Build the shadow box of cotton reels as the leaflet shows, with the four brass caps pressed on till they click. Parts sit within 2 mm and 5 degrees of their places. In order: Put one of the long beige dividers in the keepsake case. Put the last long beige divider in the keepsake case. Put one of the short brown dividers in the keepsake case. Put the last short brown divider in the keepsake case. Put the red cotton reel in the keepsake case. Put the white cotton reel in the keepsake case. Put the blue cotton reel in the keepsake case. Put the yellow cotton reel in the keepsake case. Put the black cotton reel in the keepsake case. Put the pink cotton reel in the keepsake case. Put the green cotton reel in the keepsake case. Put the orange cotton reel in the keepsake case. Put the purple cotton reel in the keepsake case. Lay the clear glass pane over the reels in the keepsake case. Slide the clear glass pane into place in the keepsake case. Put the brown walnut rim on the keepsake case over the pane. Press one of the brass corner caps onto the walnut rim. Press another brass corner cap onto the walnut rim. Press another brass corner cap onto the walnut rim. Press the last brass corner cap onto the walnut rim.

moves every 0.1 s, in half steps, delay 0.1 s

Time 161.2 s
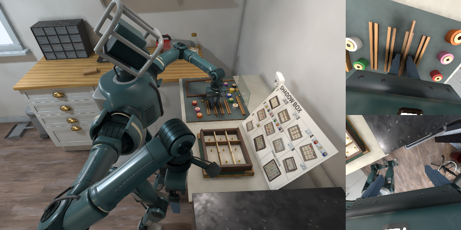C542 R498634323501600500483501401110e436614295 L553703494500600500400500499016e504637549

hold
hold
hold
L500488500
L500474500
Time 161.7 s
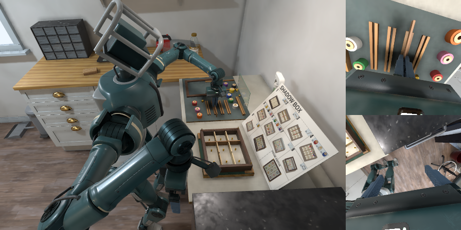C542 R498634323501600500483501401110e436614295 L553703494500600500400500499003e504637549

L499450498500498500500
L498430491500496500500
L499420475500488500500
L499420454500480500500e533478480
L497446437501472502500
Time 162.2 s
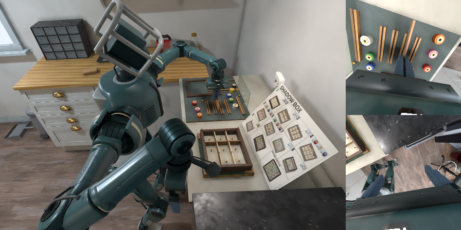C542 R498634323501600500483501401110e436614295 L553686490501600500400501492003e505633549

L498476427501466502500
L497492422500462500500
L497498422498462499500
L497500422498464499500
L499500423500464500500
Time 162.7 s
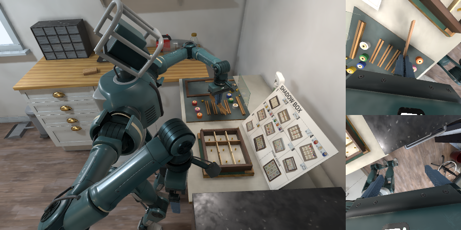C542 R498634323501600500483501401110e436614295 L553680469500600500408500460003e519631538

L497500422500462500500
L497500422500462500500e542494441
L497500424501464498500e538492438
L497500422501464498500e537494436
L497500422500464500500
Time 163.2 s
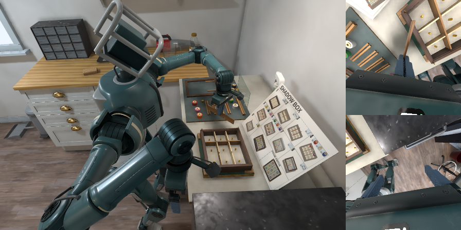C542 R498634323501600500483501401110e436614295 L552681448500600501428501431003e531631522

L497500422498462499500
L497500422498462499500
L497500422498464499500
L497500422500464500500
L499500425500464500500
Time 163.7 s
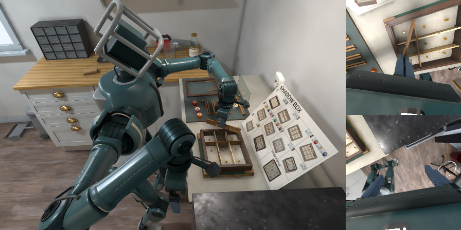C542 R498634323501600500483501401110e436614295 L551681426500600500457500410003e539631502

L497500422501464498500
L497500424499464498500
L498502427498466499500
L499508431500468500500
L497520445500474500500
